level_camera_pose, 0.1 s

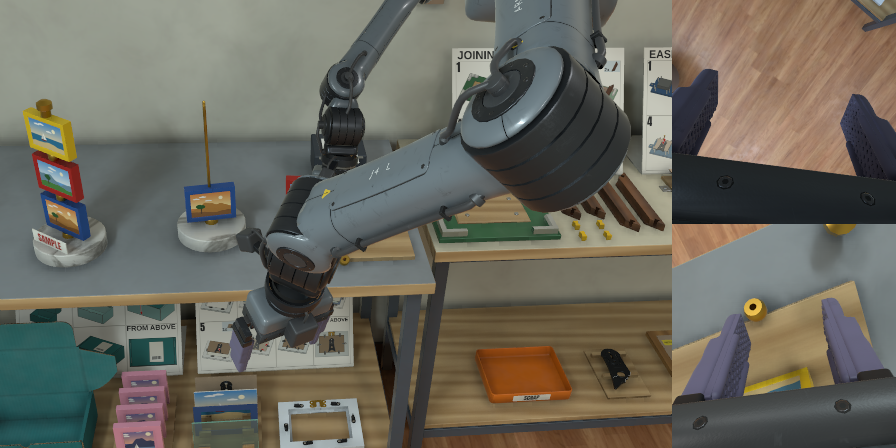R 25 876 1236, -7 96 -26, -99 -4 9, 56. L -52 710 741, -18 94 29, 85 0 52, 94. Base. Camera 953, 2 57 82, 100 -4 0
R506719559493596474401496509056 L487677435482594529585500552094 B500500500

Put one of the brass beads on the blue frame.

R512721556501598479400500494056
